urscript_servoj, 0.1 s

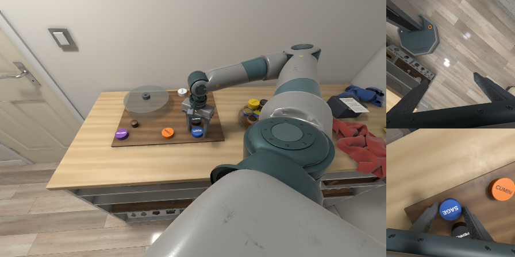R joints 76 84 -90 134 -101 81 -52, 381 -431 27, 0 0 -100, 98 20 0, 70. L joints -1 115 14 130 118 -84 41, 379 423 272, 0 0 -100, 0 100 0, 128. Torso joints 730. Base. Head -51 49. Camera 103 -61 573, 42 -51 -75, -77 -64 0
servoj([1.3196, 1.4738, -1.5698, 2.3306, -1.7640, 1.4111, -0.9026]) # right
rq_move(115) # right
servoj([-0.0189, 2.0088, 0.2511, 2.2605, 2.0509, -1.4593, 0.7240]) # left
rq_move(0) # left
set_torso([0.730])
set_base([0.000, 0.000, 0.0000])
set_head([-0.8815, 0.8483])

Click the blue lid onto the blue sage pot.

servoj([1.3176, 1.4738, -1.5707, 2.3297, -1.7651, 1.4095, -0.9119]) # right
rq_move(194) # right
set_base([0.000, 0.000, -0.0003])
